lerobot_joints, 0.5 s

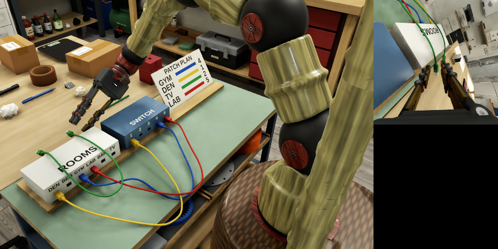R joints 16 37 36 65 59 78 -25, 678 61 85, 0 88 -48, 40 44 80, 30. Torso joints 128. Base. Camera -49 496 670, 48 -64 -60, -79 -61 0
{"j1.pos": 15.7, "j2.pos": 37.1, "j3.pos": 35.9, "j4.pos": 65.0, "j5.pos": 59.4, "j6.pos": 78.3, "j7.pos": -25.4, "grip.pos": 23, "t1.pos": 128.5, "forward.pos": 0.0, "left.pos": 0.0, "turn_left.pos": 0.0}

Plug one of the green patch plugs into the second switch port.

{"j1.pos": 15.6, "j2.pos": 36.0, "j3.pos": 38.4, "j4.pos": 63.3, "j5.pos": 59.4, "j6.pos": 78.5, "j7.pos": -25.0, "grip.pos": 23, "t1.pos": 128.4, "forward.pos": 0.1, "left.pos": 0.0, "turn_left.pos": 0.0}
